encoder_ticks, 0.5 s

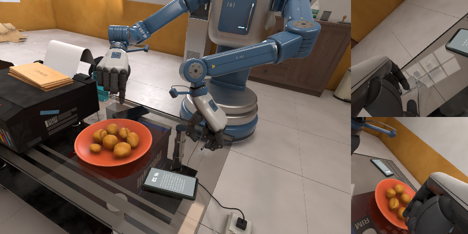R joints 43 39 -41 87 57 -47 -4, 891 -234 112, 23 14 -96, 82 50 28, 0, tips 29 63 114, 25 68 177, 9 62 106, -14 57 94, -31 55 85. L joints 74 11 -94 59 60 -96 136, 848 103 8, -1 -15 -99, -8 -99 15, 14, tips 24 -41 155, 24 -93 157, 9 -61 105, -14 -57 94, -30 -55 84. Torso joints 22. Camera 1420 233 474, -78 -33 -53, -44 89 9
2539,2491,1580,3033,2692,1512,2008,0,29,63,114,25,68,177,9,62,106,-14,57,94,-31,55,85,2887,2178,980,2714,2728,958,3594,14,24,-41,155,24,-93,157,9,-61,105,-14,-57,94,-30,-55,84,22

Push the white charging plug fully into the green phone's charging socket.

2539,2491,1580,3033,2692,1512,2008,0,29,63,114,24,67,176,9,62,106,-14,57,94,-31,55,85,2886,2172,982,2711,2726,955,3596,14,24,-41,155,24,-92,156,9,-62,106,-14,-57,94,-30,-55,84,22
